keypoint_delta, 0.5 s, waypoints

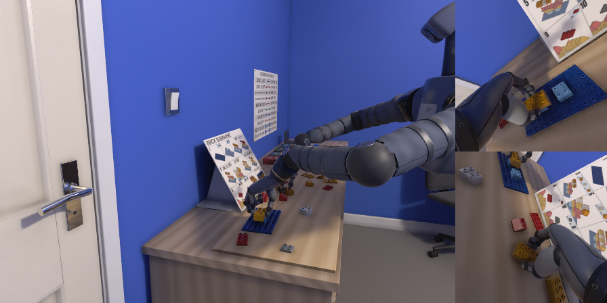R 243 409 1305, 0 100 0, -85 0 -53, 25, tips 14 26 124, 22 66 126, 7 66 125, -10 43 56, -22 42 51. L 103 386 985, -1 100 0, 95 1 -32, 25, tips 16 -26 124, 25 -66 125, 8 -66 125, -10 -43 56, -22 -42 51. Base. Camera 440, 0 18 98, 100 1 0

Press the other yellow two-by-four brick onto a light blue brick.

R468456437492500485512500513t503538484i499480492m498482492r500499500l501500500 L500491497508500496497501500t500504500i500496500m500496500r500500500l501501501 B500500500
